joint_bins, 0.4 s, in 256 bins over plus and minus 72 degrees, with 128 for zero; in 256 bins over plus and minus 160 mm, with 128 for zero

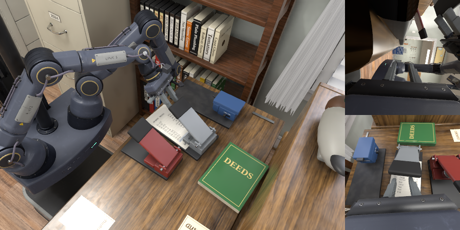R joints -73 60 -13 60 -35 62 72, 423 291 127, 63 6 -78, 9 -100 0, 33. L joints 50 38 -18 101 38 111 -77, 275 343 16, 13 -99 0, 0 0 100, 33. Torso joints 314. Camera 789 -311 907, -33 55 -77, 83 56 4

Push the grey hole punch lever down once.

136 130 129 110 130 137 114 77 128 128 128 128 128 128 128 77 128
